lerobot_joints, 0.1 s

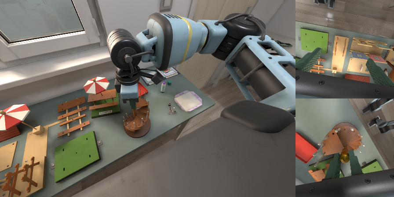R joints 125 30 -90 114 -82 90 -165, 422 -87 199, 0 0 -100, -94 34 0, 21. L joints 39 113 4 130 118 -88 38, 324 389 291, 0 0 -100, 0 100 0, 110. Torso joints 406. Base. Head -26 51. Camera 182 -33 526, 56 -27 -78, -43 -90 0
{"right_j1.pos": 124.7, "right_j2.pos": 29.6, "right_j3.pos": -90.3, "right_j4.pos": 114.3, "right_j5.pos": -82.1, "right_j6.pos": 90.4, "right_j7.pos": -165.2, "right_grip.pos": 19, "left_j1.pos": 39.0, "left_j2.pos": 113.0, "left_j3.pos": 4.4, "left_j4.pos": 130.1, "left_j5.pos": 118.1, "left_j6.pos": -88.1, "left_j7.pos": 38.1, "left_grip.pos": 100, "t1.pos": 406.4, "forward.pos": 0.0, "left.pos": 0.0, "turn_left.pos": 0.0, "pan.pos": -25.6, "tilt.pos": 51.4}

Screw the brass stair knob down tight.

{"right_j1.pos": 124.6, "right_j2.pos": 29.6, "right_j3.pos": -90.5, "right_j4.pos": 114.4, "right_j5.pos": -82.3, "right_j6.pos": 90.1, "right_j7.pos": -161.2, "right_grip.pos": 11, "left_j1.pos": 39.0, "left_j2.pos": 113.0, "left_j3.pos": 4.4, "left_j4.pos": 130.1, "left_j5.pos": 118.1, "left_j6.pos": -88.1, "left_j7.pos": 38.1, "left_grip.pos": 100, "t1.pos": 406.4, "forward.pos": -0.1, "left.pos": -0.1, "turn_left.pos": 0.0, "pan.pos": -25.6, "tilt.pos": 51.4}
